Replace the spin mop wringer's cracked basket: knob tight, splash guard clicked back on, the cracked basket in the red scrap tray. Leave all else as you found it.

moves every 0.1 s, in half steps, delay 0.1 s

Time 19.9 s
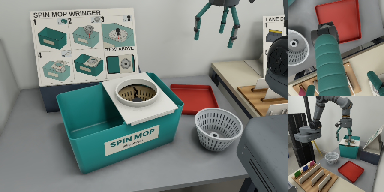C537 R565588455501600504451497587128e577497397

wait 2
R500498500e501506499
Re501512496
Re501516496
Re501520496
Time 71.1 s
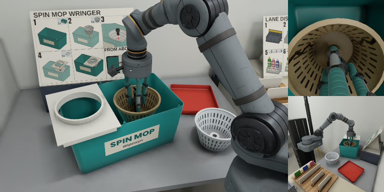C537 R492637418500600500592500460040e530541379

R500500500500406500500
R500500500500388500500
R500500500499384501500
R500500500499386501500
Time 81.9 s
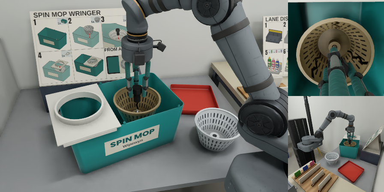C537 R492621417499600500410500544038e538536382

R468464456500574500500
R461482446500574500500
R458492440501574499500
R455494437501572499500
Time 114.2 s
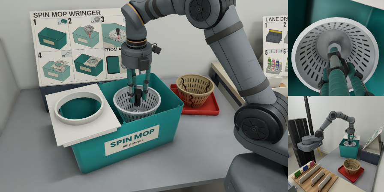C537 R492630418501600499400501510038e534538382

hold
R500500500
R500500500500500500500
hold
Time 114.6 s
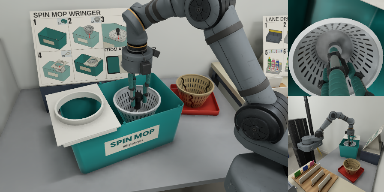C537 R492632418500600500400500505038e534538382

R500504500
R500508500
R499510501
R497510500
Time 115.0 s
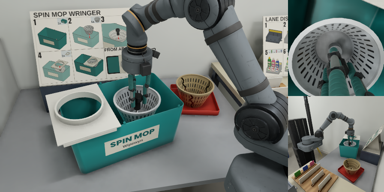C537 R492633418500600500400500505038e534538382

R499510499e492504497
R500510500e493504496
R500510500
R500510500
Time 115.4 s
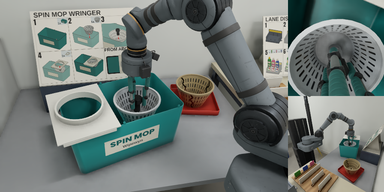C537 R492635418500600500400500505038e533539382

R499512499500498500500
R499510499
R500510497
R500500500
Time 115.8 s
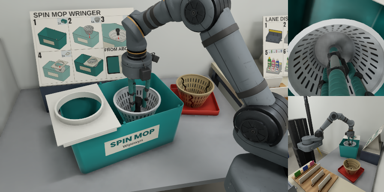C537 R492637418500600501400500504038e532540382

R499500499
hold
hold
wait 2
R497500497500550500500
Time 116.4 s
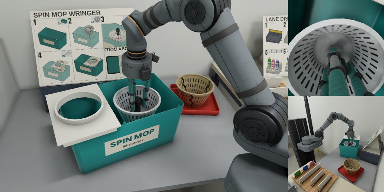C537 R492637418500600501400500504038e532540382

R499500496500598500500
R499500496500616500500
R499500496500618500500
R499500496500620500500
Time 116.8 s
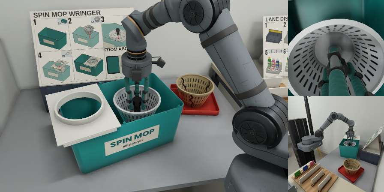C537 R492637418501600500418500558038e531540381

R499500496501620501500
R499500496501620501500
R499500496501618501500e492508486
R499500496501618501500
